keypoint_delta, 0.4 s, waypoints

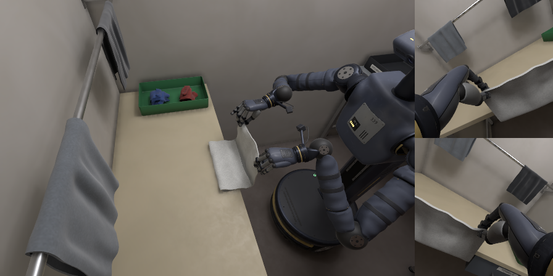R 153 691 671, -50 83 -26, -82 -55 -16, 0, tips 15 35 125, 21 50 125, 6 50 125, -12 47 121, -28 88 110. L 195 692 458, -56 83 4, 82 54 16, 0, tips 16 -35 125, 21 -48 125, 9 -51 126, -13 -47 121, -28 -49 110. Base. Camera 1636, 0 76 65, 100 0 0

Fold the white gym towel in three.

R495497499504502501504503501t504537481i498479489m499490495r500500500l500500500 L495497499504502502504503501t504462480i497520490m496513493r500500500l500500500
